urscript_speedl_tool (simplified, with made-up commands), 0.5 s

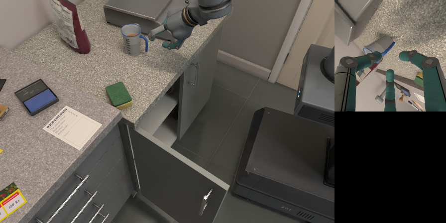R -22 589 744, -57 74 36, -15 33 -93, 39, tips 0 -27 147, 24 14 147, -24 14 146. Camera 1467, 0 80 60, 100 0 0

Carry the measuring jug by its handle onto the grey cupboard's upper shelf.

speedl(in_tool([0.002, 0.000, 0.117, 0.02, 0.01, 0.02]), a=5)
rq_move(213)
set_thumb([0.000, 0.011, -0.004])
set_index([-0.012, -0.007, -0.005])
set_middle([0.009, -0.005, -0.004])
